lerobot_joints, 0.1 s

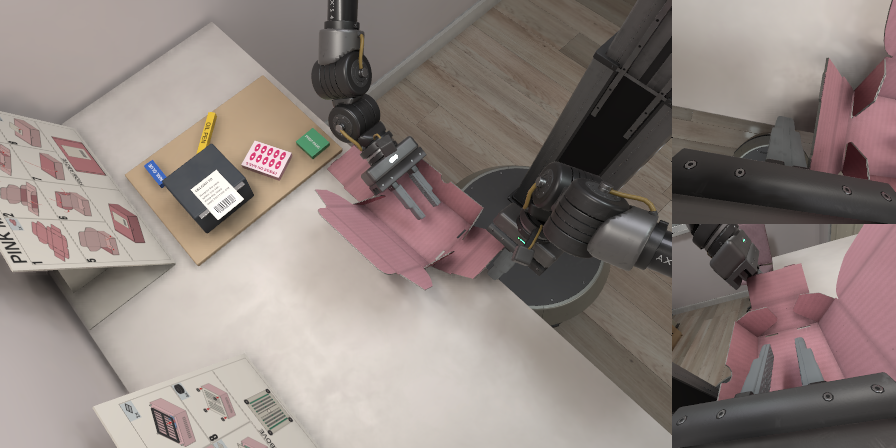R joints 36 38 -85 77 -21 30 24, 405 -111 44, 1 91 -40, 100 -1 0, 29. L joints 39 14 -87 95 -59 -73 145, 397 57 22, 42 0 -91, 0 -100 0, 0. Torso joints 929. Base. Camera 742 107 864, -22 -34 -91, -74 67 -7
{"right_j1.pos": 35.6, "right_j2.pos": 38.2, "right_j3.pos": -85.1, "right_j4.pos": 77.4, "right_j5.pos": -20.8, "right_j6.pos": 29.6, "right_j7.pos": 24.3, "right_grip.pos": 26, "left_j1.pos": 38.6, "left_j2.pos": 14.4, "left_j3.pos": -87.4, "left_j4.pos": 95.2, "left_j5.pos": -59.0, "left_j6.pos": -73.3, "left_j7.pos": 145.2, "left_grip.pos": 0, "t1.pos": 929.4, "forward.pos": 0.0, "left.pos": 0.0, "turn_left.pos": 0.0}

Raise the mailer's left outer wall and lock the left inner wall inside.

{"right_j1.pos": 36.7, "right_j2.pos": 41.7, "right_j3.pos": -83.9, "right_j4.pos": 83.7, "right_j5.pos": -22.6, "right_j6.pos": 26.7, "right_j7.pos": 27.4, "right_grip.pos": 29, "left_j1.pos": 42.4, "left_j2.pos": 20.6, "left_j3.pos": -92.9, "left_j4.pos": 101.0, "left_j5.pos": -47.9, "left_j6.pos": -66.0, "left_j7.pos": 141.4, "left_grip.pos": 0, "t1.pos": 929.6, "forward.pos": 0.1, "left.pos": 0.0, "turn_left.pos": 0.0}
